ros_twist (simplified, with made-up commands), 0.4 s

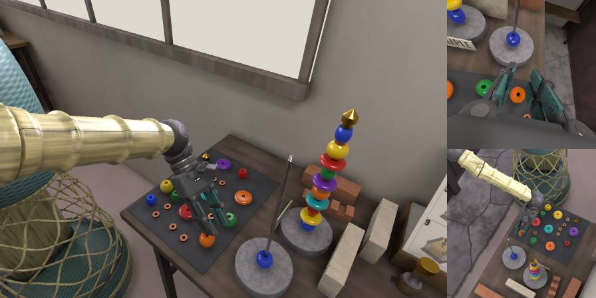R 769 7 98, 60 -29 -75, -44 -90 0, 30. Camera 895 -329 605, -24 75 -61, 94 33 3

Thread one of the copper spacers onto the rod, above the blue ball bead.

twist: {linear: {x: -0.234, y: 0.012, z: -0.008}, angular: {x: 0.00, y: 0.00, z: 0.00}}
gripper: {position: 0.030}
